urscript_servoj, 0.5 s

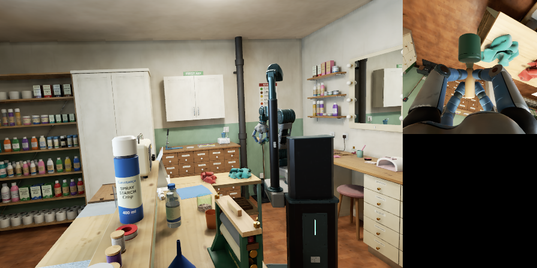R joints -24 8 -25 114 -4 69 -63, 502 163 288, 35 13 -93, 9 98 17, 23, tips 0 -20 155, 20 0 156, 0 21 156, -21 0 156. Torso joints 588. Base. Camera -1411 431 564, 99 11 -10, 10 -99 -6
servoj([-0.4142, 0.1312, -0.4354, 1.9947, -0.0657, 1.2003, -1.1013])
rq_move(219)
set_thumb([0.000, -0.020, 0.155])
set_index([0.020, 0.000, 0.156])
set_middle([0.000, 0.021, 0.156])
set_ring([-0.021, 0.000, 0.156])
set_torso([0.588])
set_base([0.000, 0.000, 0.0000])

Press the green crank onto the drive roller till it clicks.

servoj([-0.4143, 0.1311, -0.4376, 1.9938, -0.0659, 1.2037, -1.1007])
rq_move(243)
set_thumb([-0.001, 0.006, 0.138])
set_index([-0.021, -0.001, 0.122])
set_middle([-0.005, -0.019, 0.125])
set_ring([0.017, -0.001, 0.130])
set_base([-0.030, -0.005, 0.3248])
